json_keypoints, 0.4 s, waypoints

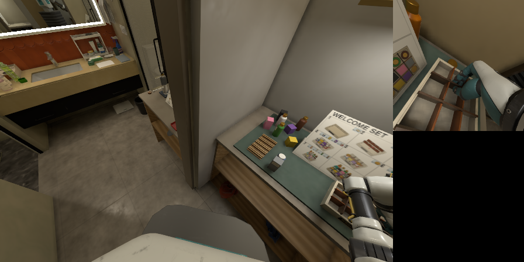R 290 -713 52, -1 -10 -99, -66 -74 9, 2, tips 15 37 124, 24 53 126, 6 54 125, -10 43 55, -22 42 51. Base. Camera 68 9 717, 65 13 -75, 20 -98 0
{"arm": {"points": [291.3, -700.7, 171.5, 296.8, -704.9, 51.2, 282.4, -721.2, 53.1], "thumb": [14.8, 36.9, 124.0], "index": [24.2, 53.3, 126.1], "middle": [6.1, 54.2, 124.9], "ring": [-10.2, 43.0, 55.5], "little": [-22.1, 42.0, 50.6]}, "base": [0.0, 0.0, 0.000]}

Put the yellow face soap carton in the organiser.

{"arm": {"points": [291.3, -700.7, 170.8, 301.5, -699.7, 49.9, 277.7, -726.4, 53.0], "thumb": [14.7, 32.0, 123.8], "index": [23.3, 62.5, 125.0], "middle": [6.1, 61.2, 124.9], "ring": [-10.2, 39.6, 59.9], "little": [-21.2, 38.7, 54.8]}, "base": [-0.1, 0.1, 0.001]}
